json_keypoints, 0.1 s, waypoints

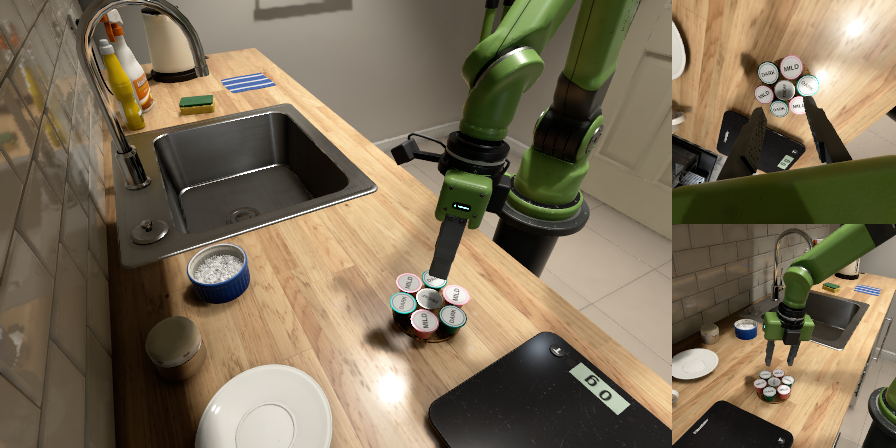R 320 94 103, 14 4 -99, -72 -68 -13, 49. Camera 591 347 457, -33 -69 -64, -89 45 -2
{"arm": {"points": [302.4, 89.0, 221.6, 344.2, 117.2, 107.4, 294.9, 70.3, 98.4]}}

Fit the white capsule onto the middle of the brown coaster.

{"arm": {"points": [265.1, 78.9, 257.7, 345.6, 131.0, 163.3, 263.0, 49.2, 126.5]}}
